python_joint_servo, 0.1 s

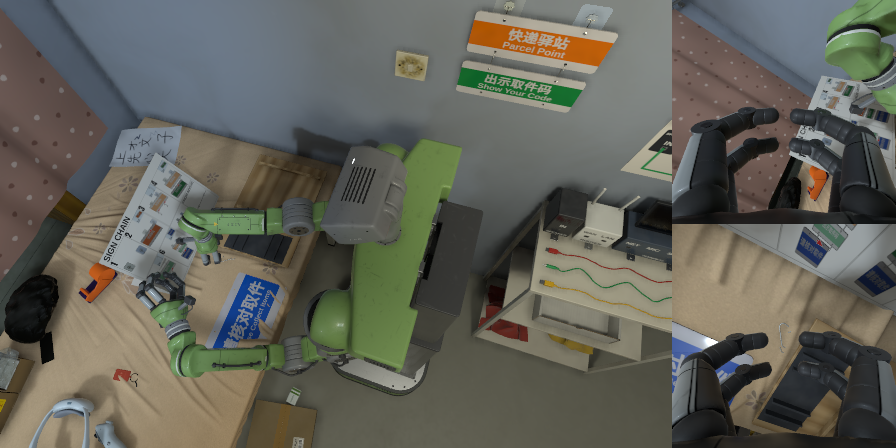R joints -23 31 53 18 139 117 -137, 632 31 95, 12 2 -99, 50 -86 4, 29, tips 18 -23 131, 18 23 131, -18 23 130, -18 -22 130. L joints 28 -1 43 91 106 -85 8, 608 213 380, 74 -67 10, -27 -43 -86, 10, tips 18 13 130, 18 -13 130, -18 -13 130, -18 14 131. Torso joints 605. Base. Camera -41 355 1416, 20 -38 -90, -94 -33 -7
right.servo_j([-0.403, 0.547, 0.924, 0.315, 2.430, 2.044, -2.385])
right.gripper.move(0.029)
right.move_thumb(0.018, -0.023, 0.131)
right.move_index(0.018, 0.023, 0.131)
right.move_middle(-0.018, 0.023, 0.130)
right.move_ring(-0.018, -0.022, 0.130)
left.servo_j([0.492, -0.010, 0.749, 1.583, 1.843, -1.485, 0.144])
left.gripper.move(0.010)
left.move_thumb(0.018, 0.013, 0.130)
left.move_index(0.018, -0.013, 0.130)
left.move_middle(-0.018, -0.013, 0.130)
left.move_ring(-0.018, 0.014, 0.131)
torso.move(0.605)
base.move(0.000, 0.000, 0.000)

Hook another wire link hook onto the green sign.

right.servo_j([-0.403, 0.573, 0.897, 0.297, 2.446, 2.019, -2.458])
right.move_thumb(0.018, -0.022, 0.131)
left.move_index(0.018, -0.014, 0.130)
